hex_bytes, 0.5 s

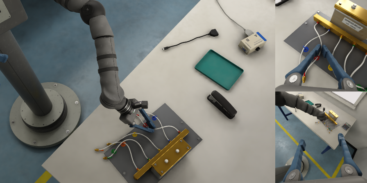R -428 766 477, 79 61 -5, 16 -28 -95, 124. L 91 1111 414, 65 72 -25, -36 0 -93, 3. Camera 1133, 3 88 47, 100 -3 0

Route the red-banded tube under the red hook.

8008008008008008000007E77F17AB7E36817FBFFF
